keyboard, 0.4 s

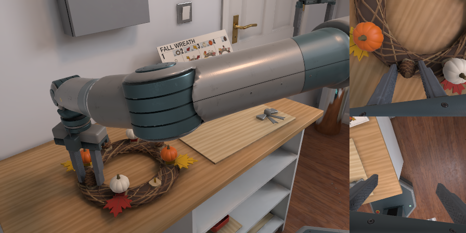R 552 295 1198, 1 100 0, 97 -1 26, 128. L -255 518 602, 0 100 0, 96 0 -28, 46. Base. Camera 576, -2 49 87, 100 5 0

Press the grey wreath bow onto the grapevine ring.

L> d13 r60 w9 e3
